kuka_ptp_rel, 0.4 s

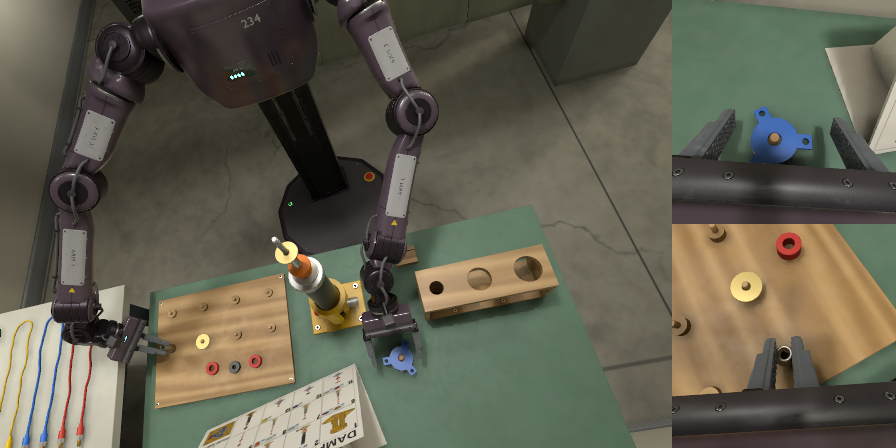R joints 58 49 -113 24 -21 61 -139, 524 -524 758, 29 49 -82, 86 -51 0, 14. L joints 50 14 -82 47 -3 -29 -100, 722 80 767, 76 -7 -65, -10 -99 0, 96. Torso joints 765. Base. Camera 820 118 1745, -44 -8 -89, 25 94 -21

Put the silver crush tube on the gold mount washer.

R: PTP_REL {A1 13.45, A2 11.40, A3 -3.06, A4 19.36, A5 -9.74, A6 -7.67, A7 -4.01}
R: GRIP(0.0)
